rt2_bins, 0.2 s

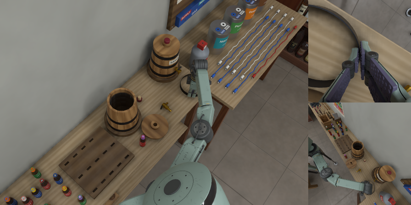R 756 -399 3, -7 4 -100, -87 49 8, 2. Base. Camera -23 193 1496, 46 -21 -86, -33 -94 6

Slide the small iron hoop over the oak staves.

0 128 128 135 128 128 128 255 128 128 128
